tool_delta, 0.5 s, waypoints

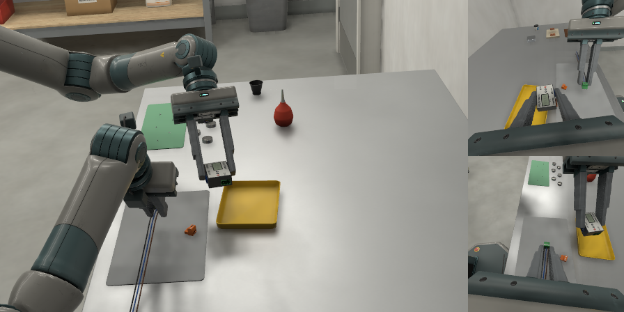R -195 711 1151, 7 80 60, 99 0 -12, 14. L -82 678 1223, 13 64 -76, -98 -1 -18, 47. Camera 767, -3 47 88, 100 7 0

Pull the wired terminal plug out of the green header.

R481500528500484500486 L464443544514499490490
